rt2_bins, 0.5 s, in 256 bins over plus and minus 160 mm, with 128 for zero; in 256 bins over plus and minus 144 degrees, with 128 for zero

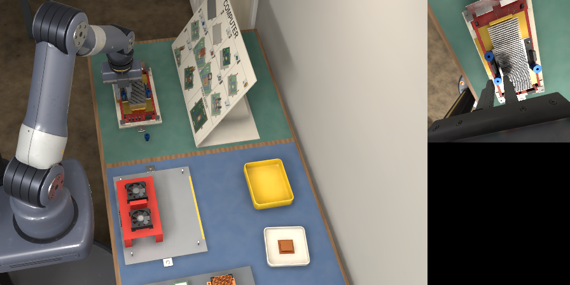R 306 368 878, 0 0 -100, 100 -3 0, 20. Base. Camera 236 -845 2269, 17 57 -80, 98 -21 6

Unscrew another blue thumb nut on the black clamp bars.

0 125 130 128 128 128 84 230 128 128 128
